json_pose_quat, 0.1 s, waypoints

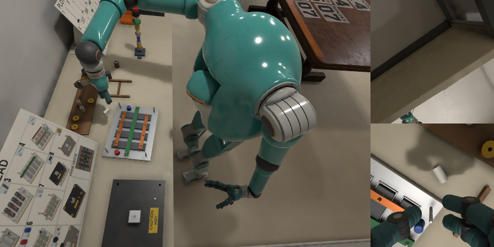R 483 -147 875, 0 -1 -100, 29 -96 1, 21, tips 0 -20 145, 12 18 146, -12 18 147. L 102 323 610, 97 -19 14, 7 81 58, 126, tips 0 75 145, 12 -74 147, -12 -74 147. Base. Camera 381 390 1544, -24 -44 -86, -95 29 12
{"right": {"position": [0.483, -0.147, 0.875], "rotation": [0.003, 0.989, 0.145, 0.002], "gripper": 0.021, "thumb": [0.000, -0.020, 0.145], "index": [0.012, 0.018, 0.146], "middle": [-0.012, 0.018, 0.147]}, "left": {"position": [0.102, 0.323, 0.610], "rotation": [0.737, 0.261, 0.601, 0.165], "gripper": 0.126, "thumb": [0.000, 0.075, 0.145], "index": [0.012, -0.074, 0.147], "middle": [-0.012, -0.074, 0.147]}, "base": [0.000, 0.000, 0.000]}

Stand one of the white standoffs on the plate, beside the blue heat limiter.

{"right": {"position": [0.510, -0.144, 0.858], "rotation": [0.002, 0.913, 0.408, 0.001], "gripper": 0.022, "index": [0.012, 0.018, 0.147]}, "left": {"position": [0.101, 0.323, 0.610], "rotation": [0.736, 0.263, 0.601, 0.164]}}
